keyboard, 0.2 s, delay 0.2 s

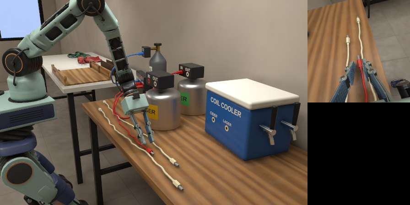R -33 486 992, 33 79 -52, -84 -1 -55, 25. Base. Camera 542, 0 32 95, 100 1 0

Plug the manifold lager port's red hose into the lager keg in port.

> d1 f5 s1 x4
